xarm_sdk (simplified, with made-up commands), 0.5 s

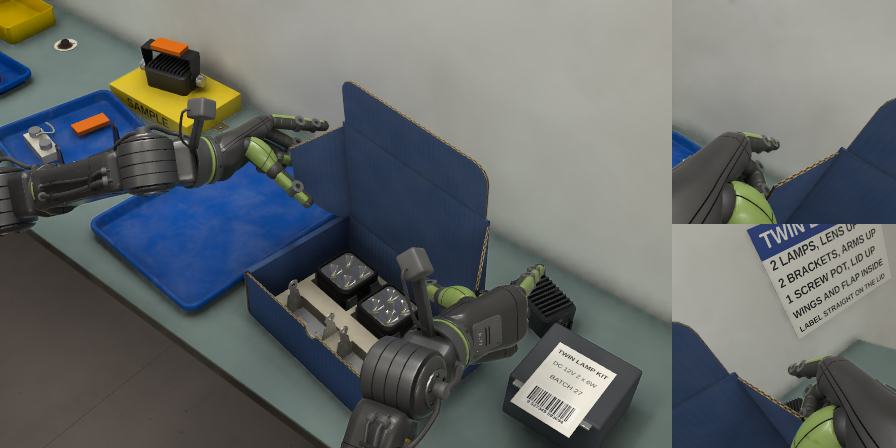R 638 -51 191, 38 81 -45, 92 -39 6, 78, tips 15 -12 123, 22 117 119, 6 44 74, -10 40 66, -21 39 59. L 563 221 188, 76 -47 -45, -56 -82 -7, 78, tips 10 12 123, 23 -118 119, 6 -44 74, -10 -40 66, -22 -39 60. Base. Camera 185 -591 913, 33 65 -68, 89 -45 1
right.set_servo_cartesian([638.3, -51.1, 191.3, 171.8, -63.1, 74.1])
right.set_gripper_position(687)
right.move_thumb(15.4, -12.2, 122.7)
right.move_index(22.3, 116.8, 119.2)
right.move_middle(6.2, 44.0, 74.0)
right.move_ring(-9.8, 40.0, 66.1)
right.move_little(-21.4, 38.8, 59.3)
left.set_servo_cartesian([562.9, 221.0, 188.1, -170.9, -62.7, -42.3])
left.set_gripper_position(689)
left.move_thumb(9.8, 11.7, 122.6)
left.move_index(22.6, -118.3, 118.5)
left.move_middle(6.4, -44.0, 74.2)
left.move_ring(-10.1, -40.2, 65.9)
left.move_little(-21.6, -38.9, 59.6)
base.move(0.0, 0.0, 0.0)

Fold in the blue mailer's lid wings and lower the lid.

right.set_servo_cartesian([617.6, -26.9, 195.6, 160.1, -63.0, 99.3])
right.set_gripper_position(686)
right.move_thumb(15.5, -12.3, 122.6)
right.move_index(22.4, 119.7, 117.3)
right.move_middle(6.3, 43.5, 74.0)
right.move_ring(-9.9, 40.2, 65.4)
right.move_little(-20.5, 38.8, 58.9)
left.set_servo_cartesian([559.0, 190.5, 192.0, -160.0, -62.3, -66.3])
left.set_gripper_position(693)
left.move_thumb(9.7, 11.7, 122.8)
left.move_index(22.8, -120.0, 118.2)
left.move_middle(6.4, -43.4, 73.6)
left.move_ring(-10.1, -40.6, 65.4)
left.move_little(-20.9, -39.5, 59.7)
base.move(-0.1, 0.1, 0.0)
